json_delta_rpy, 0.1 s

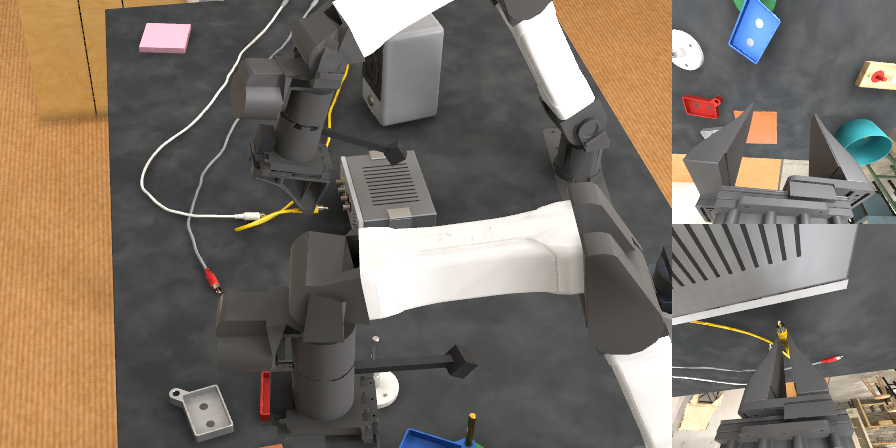R 453 -171 46, 25 4 -97, -14 99 0, 10. L 399 291 115, 0 0 -100, -2 100 0, 75. Camera 459 974 1023, -3 -75 -66, -100 3 1

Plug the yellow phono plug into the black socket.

{"right": {"position": {"x": -1.9, "y": -0.4, "z": -0.3}, "rotation": {"roll": -0.1, "pitch": 0.2, "yaw": 0.0}, "grip": 0.00}}
